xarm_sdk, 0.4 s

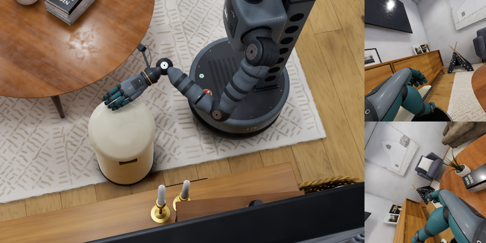R 447 -118 864, 66 75 4, 74 -63 -24, 96, tips 15 -12 123, 21 106 124, 4 106 125, -13 107 122, -28 104 102. L 565 116 517, 69 1 -73, -62 -52 -59, 55, tips 16 -13 124, 21 -82 126, 4 -85 125, -12 -86 122, -27 -89 109. Camera 587 965 2254, -13 -37 -92, -97 22 5
right.set_servo_cartesian([447.5, -117.9, 863.6, -79.8, -75.8, -51.2])
right.set_gripper_position(850)
right.move_thumb(14.9, -12.0, 123.1)
right.move_index(21.1, 105.6, 124.2)
right.move_middle(3.9, 106.3, 125.3)
right.move_ring(-12.6, 106.7, 121.6)
right.move_little(-28.2, 104.3, 102.2)
left.set_servo_cartesian([564.9, 116.1, 517.2, -141.0, -20.7, -65.6])
left.set_gripper_position(491)
left.move_thumb(15.7, -13.1, 124.4)
left.move_index(21.0, -82.3, 125.6)
left.move_middle(4.2, -84.7, 125.3)
left.move_ring(-12.4, -86.4, 121.6)
left.move_little(-27.3, -88.7, 109.3)

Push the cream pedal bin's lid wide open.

right.set_servo_cartesian([447.4, -117.9, 863.7, -79.7, -75.8, -51.3])
left.set_servo_cartesian([558.1, 184.5, 573.9, -148.1, -30.3, -49.7])
left.set_gripper_position(497)
left.move_thumb(15.0, -12.3, 123.9)
left.move_index(21.0, -79.7, 125.3)
left.move_middle(4.2, -80.9, 124.4)
left.move_ring(-12.4, -77.2, 121.7)
left.move_little(-27.7, -80.7, 108.8)
